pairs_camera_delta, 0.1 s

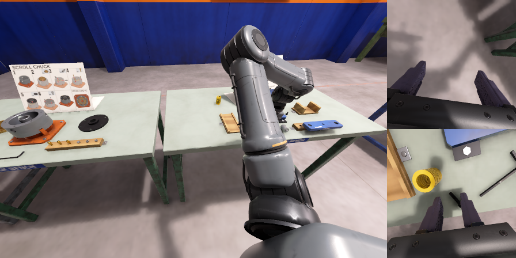R 366 -8 698, -7 67 74, 100 1 9, 35. L -356 609 465, -15 48 87, 61 -65 46, 94. Base. Head -73 43. Camera 1397, 0 -73 -68

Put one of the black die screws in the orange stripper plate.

R: position x=+1 y=+0 z=-2 rotation rx=+0.0 ry=+5.1 rz=+6.9 | L: position x=+0 y=+0 z=+0 | head pan=+0.1 tilt=+0.1
